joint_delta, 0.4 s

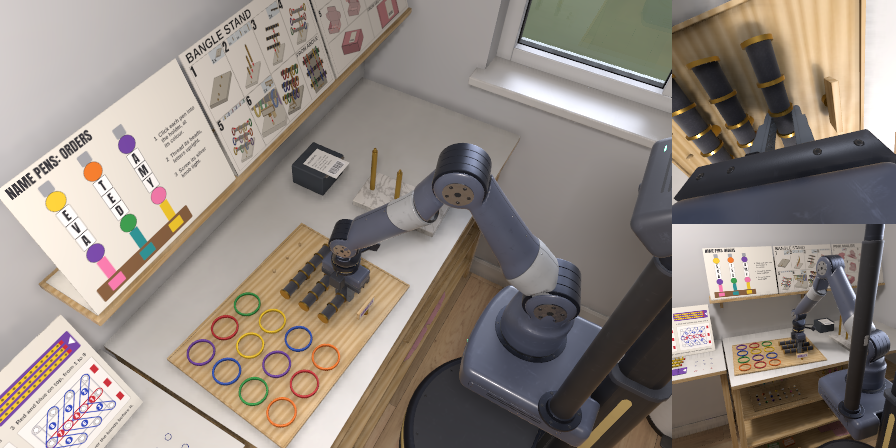R joints -16 45 90 0 44 110, 496 125 835, 0 0 -100, -100 7 0, 25. Torso joints 487. Base. Camera 90 815 2078, 34 -54 -77, -85 -53 0

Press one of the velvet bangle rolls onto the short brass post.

R536430511499559459477 B500500500
